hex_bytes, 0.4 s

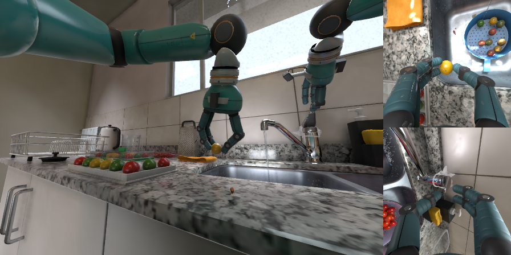R 401 -146 409, 40 57 72, 28 -82 49, 21, tips 0 -20 145, 12 19 147, -12 19 147. L 67 -5 329, -1 89 46, 78 30 -55, 20, tips 0 19 145, 12 -17 146, -12 -19 147. Base. Head 29 -9. Camera 227, 0 -15 99, 100 0 0

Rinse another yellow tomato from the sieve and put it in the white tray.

800800800800800800D3D8008008008008008008008008005665887456256C1A5BF4D800800800800800800800800800800800800800800
